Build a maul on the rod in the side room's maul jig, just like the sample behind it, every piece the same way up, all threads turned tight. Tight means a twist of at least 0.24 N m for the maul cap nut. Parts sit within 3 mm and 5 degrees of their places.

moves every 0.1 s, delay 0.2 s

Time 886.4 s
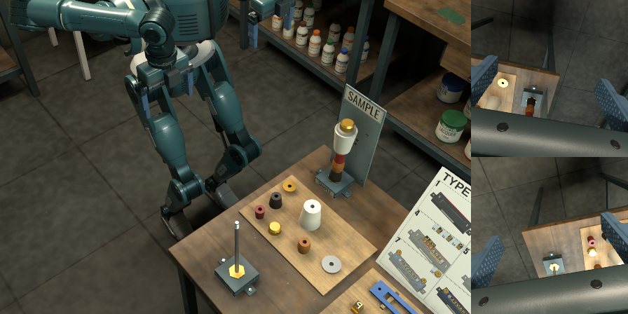C550 R461716472500600500577500564110e389664493 L525711532501600499577500564110e571669591

hold
B500499500
B501497501
B502494502
B502491502
B503488503
B504485504
B505482504
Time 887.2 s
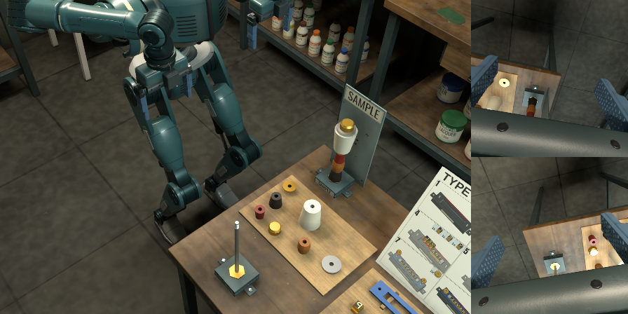C550 R460716469500600500576500564110e387664490 L523711530501600499577500564110e568669588

B506480505
B506477506
B506475506
B507472506
B508471507
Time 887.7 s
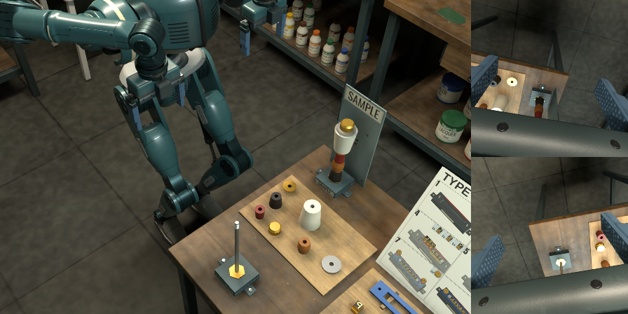C550 R456716460500600500575500566110e383664478 L518711522501600499575500566110e562669581

B509469508
B509467508
B510465509
B510464509
B510462509
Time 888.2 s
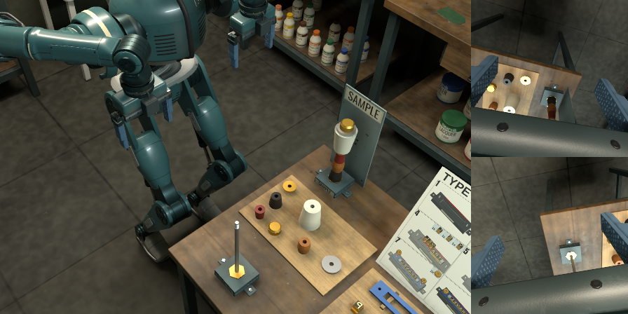C550 R450716446500600500573500568110e376664461 L510711509501600499573500568110e552669569

B510461509
B511461510
B511461510
B511461510
B511461510
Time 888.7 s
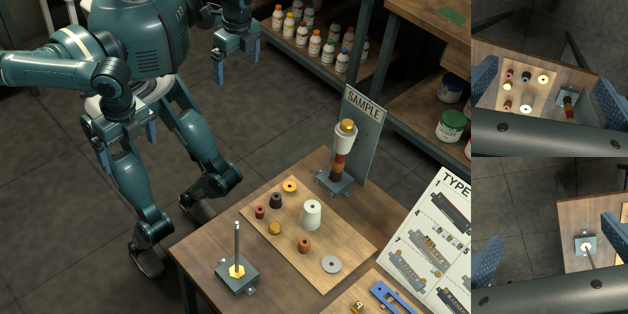C550 R442716427500600500571500571110e368664440 L501711493501600499571500571110e540669554

B511461509
B510461509
B510462509
B510464509
B510465509
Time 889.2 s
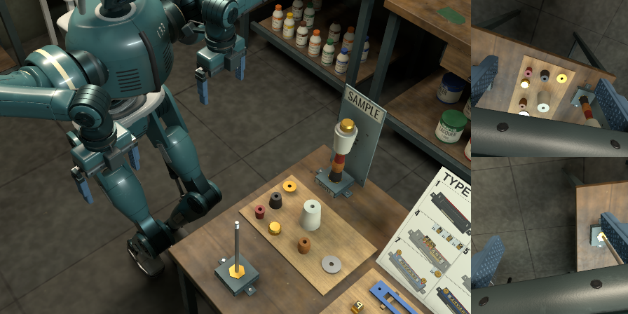C550 R436716408500600500568500573110e361664419 L492711476501600499568500573110e529669539

B510465509
B509467508
B508469507
B508471507
B507474507
